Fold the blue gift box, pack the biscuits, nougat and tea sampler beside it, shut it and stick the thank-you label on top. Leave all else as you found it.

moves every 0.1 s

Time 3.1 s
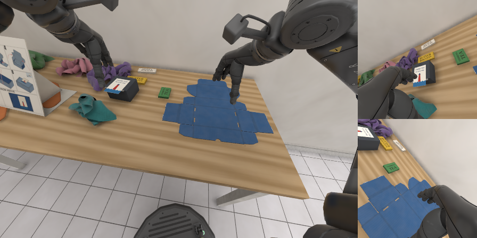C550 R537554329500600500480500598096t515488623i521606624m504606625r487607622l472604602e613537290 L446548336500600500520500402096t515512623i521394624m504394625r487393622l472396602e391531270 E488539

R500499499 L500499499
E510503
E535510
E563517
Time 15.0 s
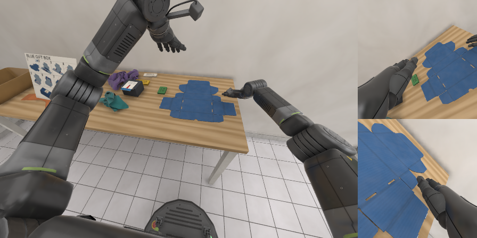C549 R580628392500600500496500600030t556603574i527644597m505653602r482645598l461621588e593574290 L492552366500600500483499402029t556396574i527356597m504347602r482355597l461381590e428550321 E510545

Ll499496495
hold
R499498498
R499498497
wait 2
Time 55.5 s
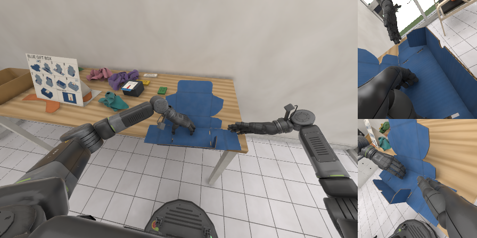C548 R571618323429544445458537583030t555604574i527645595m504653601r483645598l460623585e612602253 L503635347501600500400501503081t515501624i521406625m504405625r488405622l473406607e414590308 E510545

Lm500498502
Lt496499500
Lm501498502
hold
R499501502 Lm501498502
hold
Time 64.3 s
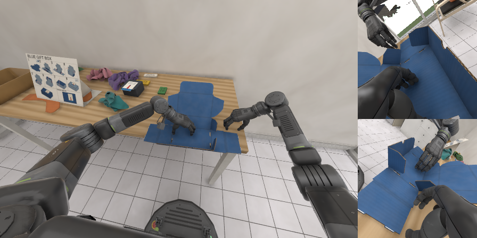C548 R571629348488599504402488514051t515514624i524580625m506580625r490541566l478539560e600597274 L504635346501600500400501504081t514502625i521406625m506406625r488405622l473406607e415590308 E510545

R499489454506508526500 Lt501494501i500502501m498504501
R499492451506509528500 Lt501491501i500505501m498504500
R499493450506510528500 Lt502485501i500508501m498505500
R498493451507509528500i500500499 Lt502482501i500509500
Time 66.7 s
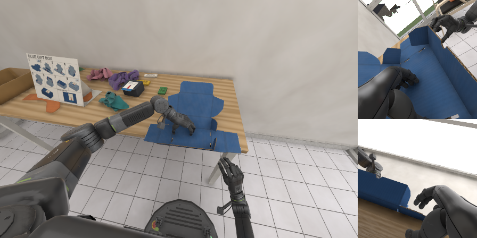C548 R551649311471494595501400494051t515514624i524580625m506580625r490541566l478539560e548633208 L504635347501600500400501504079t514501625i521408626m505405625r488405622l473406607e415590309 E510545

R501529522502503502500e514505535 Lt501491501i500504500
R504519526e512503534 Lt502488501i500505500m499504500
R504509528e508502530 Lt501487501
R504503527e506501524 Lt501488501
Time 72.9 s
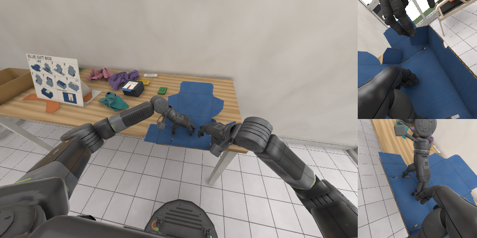C548 R529613317498600500453499588082t515498625i523595626m506595625r490541566l478539560e602605265 L503636347501600500400501504078t514501624i521408626m504407625r488405622l473406607e415590309 E510545

R490515506494507495500
R494532505497504497500 Lt501498501
R498545504 Lm500500501
R502543509 Li500499500
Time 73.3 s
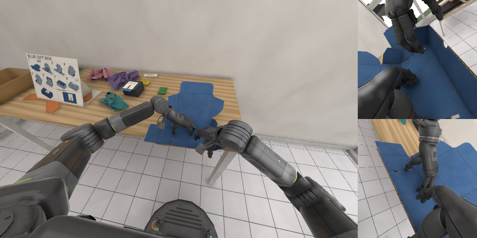C548 R526625319503600495459506591088t515495625i523598626m506598625r490541566l478539560e597609265 L503636347501600500400501504078t514501625i521408626m504407625r488405622l473406607e415590309 E510545

R503531517 Lt501499500
R504516525 Lt501495500i500501500
R503507526 Lt501493500m500501500
R503504518t500501500 Lt501494501
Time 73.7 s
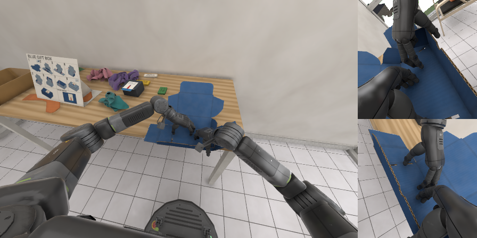C548 R527633327503600495459505591089t515494624i523598626m506598625r490541566l478539560e596610264 L503636347501600500400501504079t514501624i521408626m505407625r488405622l473406607e415590309 E510545

R501507506 Lt501496501i499500500m499500501
R500509501 Lt501497501
R501510500 Lt501498500
R501510501t500502500 Li500499500
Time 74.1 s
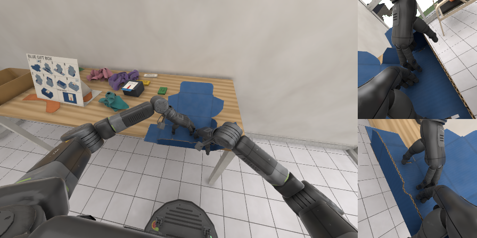C548 R527635329502600496459504591089t515494624i523598626m506598625r490541566l478539560e596610264 L503636347501600500400501504079t514501624i521407625m504406624r488405622l473406607e415590309 E510545

R501512501
R501511501498500500500 Lt501499500
hold
Rm500503501
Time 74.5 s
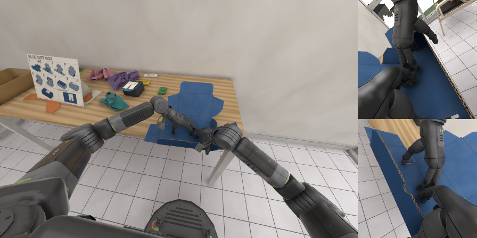C548 R527636329501600498459502591087t515496624i523598626m506596624r490541566l478539560e597611263 L503636347501600500400501504079t514501624i521407625m504406624r488405622l473406607e415591309 E510545

Rm501503502
Ri501500499
R501511500m501504502 L497512499m500499501
R501513500 L497504500t501500501i500497500m500498501r500499500l500498499
R501513499m500506502 L492492501497498502500t501502501i500496500m500497501r500498500l500497499
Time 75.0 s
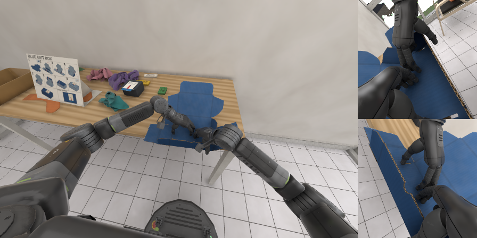C548 R527636329501600500459501591086t515496624i524598625m507595624r490541566l478539560e596611263 L503635347500600500400500504080t514500625i521405625m504404625r488405622l473406607e415590309 E510545

Ri499500500 L484475504494493501500t501504500
R502513498t499500501m500508503 L479461506493490500500r500498500l499497499
Rm500509503 L477457504493489500500
L475462502491488499500t501506500i500497501m500494500r500494500l500495497
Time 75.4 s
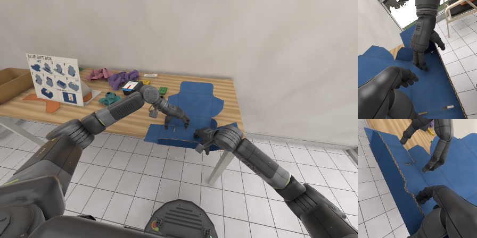C548 R527636329501600500459500591087t515494625i523598625m507595625r490541566l478539560e597611262 L494620347501600490401500490086t515504624i521403626m504403625r488402622l472402606e409585309 E510545

Rm500510501 L472471503489485498500t501511498i500489498m500488499r500490499e477484493
Rm500510501 L469483505487482497500t500515494i500485494m500484495r500485495l500487491
Rm500511501 L468492507485480496500t500515492i500484491m500485492r500484492l499482488
Rt500501500 L468500508484478495500t500516490i500480487m500487491r500485491l498480484
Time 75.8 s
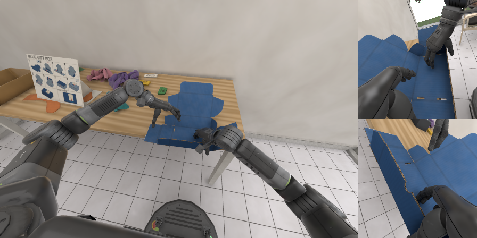C548 R527636329501600500459500591087t514495625i523598625m506596625r490541566l478539560e597611262 L482614348511596473407500464096t515522618i521385620m504384619r488384616l473388597e399581305 E510545

Rm500512501 L467503509484478494500t497516488i500484487m500484488r500486490l496483484
L467504508484478494500t500511490i500489490m500487490
Rt501501499m500513500 L467504508484478494500i500495495m500492494r500492493l499496495
Rm500513501 L474504506487483496500t501502498l500498498
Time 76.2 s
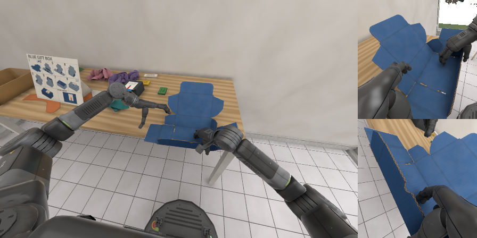C548 R527636329501600500459500591086t515496624i523598625m506596625r490541566l478539560e597611262 L469615350529586459422497437096t515536606i521371608m504370608r488371606l470376585e390581296 E510545

Rm500514500 L487502504493491498500i500499499
hold
Rt500499500m500515501
hold
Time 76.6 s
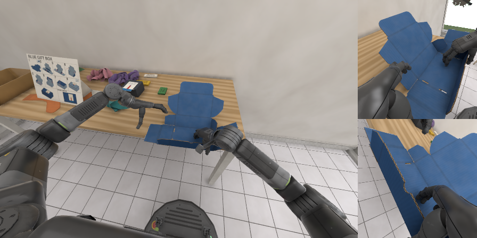C548 R527636329501600500459500591087t516496624i523598625m506596625r490541566l478539560e597611262 L467615351532585458425495434096t515536607i521370607m504370608r488369604l469375583e388580295 E510545

Rt499499500m500516500
hold
Rm500517500 L501501503
L501502504
Rm500518500 L501502503
hold
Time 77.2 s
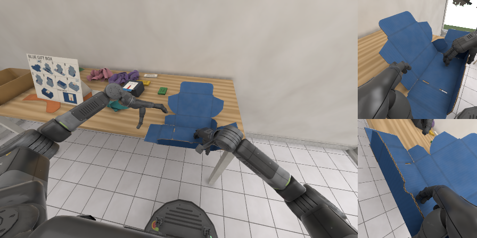C548 R527636329501600500459500591087t515495624i523598625m506596625r490541566l478539560e597611262 L467615351532585458425495434096t515536607i521370607m504370608r488369604l469375583e388581295 E510545

Rt499501501
Rm500516499
L500502503499499499500
L497512510495493495500
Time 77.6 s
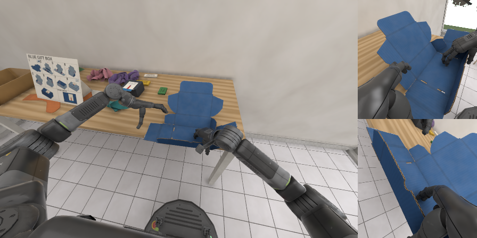C548 R527636329501600500459500591092t515496625i523598625m506607624r490541566l478539560e597611262 L467615351533584457425495434096t515536607i521370607m504370608r488369604l469375583e388581295 E510545

Rt500503501i500496501m500501501l501500499 L494524518490486489500
Rt501509501i500493501m500491501r500500498l501500498 L494531522487482486500
Rt501516502i500489502m500486502r500500497l501500497 L497531522486482486500
Rt501521501i500487502m500484502r500500497 L511525517489488489500e513517503
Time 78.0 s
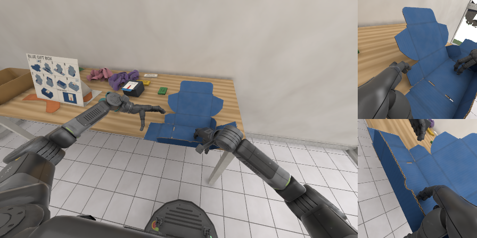C548 R527636329500600501459500591082t515504626i523596625m506606624r490541565l479539558e597611261 L466625358556569454441495420096t515536607i521370607m504370608r488369604l469375583e391588292 E510545

Rt500512500i500490501m500487501r500500497l501500497 L527520511492494492500
Rt500502499i500493500m500491501r500500497 L540512505495499495500
Rt500495499r500500497l500500498 L545507500496501497500
Rt499494499r500500497l500500498 L532501488497500502500
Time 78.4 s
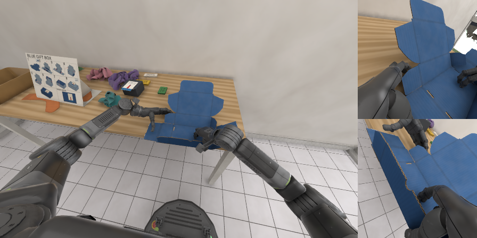C548 R527636329500600501459499591069t516513626i523593625m506601624r490540561l479539555e597611261 L480631361564559451444492418096t515536607i521370607m504370608r488369604l469375583e400594296 E510545

Rt499494499l500500498 L515495475498498507500
Rt499495499m500494501r500501498l500501499 L503491469499495509500
Ri500494500r500502500 L503491467500494510500
Rt500497500m500495501r500501501l500501501 L508493474499489509500i500502502
